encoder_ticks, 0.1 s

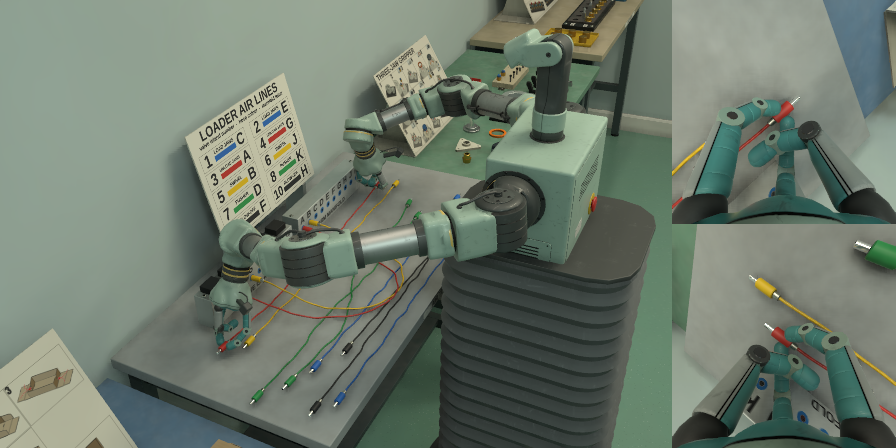R joints 84 33 -103 70 -143 107 97, 594 -348 33, 0 -42 -91, 0 91 -42, 18, tips 0 27 100, 11 3 143, -12 3 144. L joints 84 41 -105 72 -141 99 90, 589 425 32, 4 42 -91, 8 90 42, 18, tips 0 -28 99, 14 -5 145, -9 0 142. Torso joints 392. Base. Camera -312 1406 1160, 43 -72 -54, -87 -49 -5
3001,2418,872,2846,421,3271,3154,18,0,27,100,11,3,143,-12,3,144,3009,2515,852,2864,440,3177,3077,18,0,-28,99,14,-5,145,-9,0,142,392,0,0,2048

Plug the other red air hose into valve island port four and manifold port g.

3079,2496,851,3053,412,3364,3206,4,0,28,100,-4,2,136,3,1,137,3097,2600,824,3064,418,3276,3113,3,0,-28,99,3,-2,141,4,0,135,392,0,0,2048
